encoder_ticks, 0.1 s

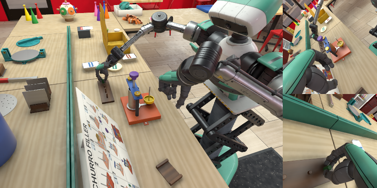R joints 113 53 -122 85 60 -59 84, 651 -373 36, 0 0 -100, 79 -61 0, 9, tips 15 34 124, 24 58 126, 7 59 125, -10 41 66, -22 39 60. L joints 117 62 -79 93 129 -91 -48, 484 217 315, 0 1 -100, -2 100 1, 30, tips 15 -24 125, 24 -69 125, 7 -69 125, -10 -40 66, -21 -39 60. Torso joints 204. Base. Camera 736 607 690, -26 -74 -62, -95 30 4
3337,2650,657,3013,2734,1382,3005,9,15,34,124,24,58,126,7,59,125,-10,41,66,-22,39,60,3382,2750,1148,3109,3513,1017,1506,30,15,-24,125,24,-69,125,7,-69,125,-10,-40,66,-21,-39,60,204,0,0,2048

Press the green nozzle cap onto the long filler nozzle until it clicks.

3337,2650,657,3013,2734,1382,3005,5,15,33,124,24,52,126,6,59,125,-10,41,66,-21,39,60,3382,2749,1147,3109,3513,1017,1506,30,15,-24,125,24,-69,125,7,-69,125,-10,-40,66,-21,-39,60,204,0,0,2048
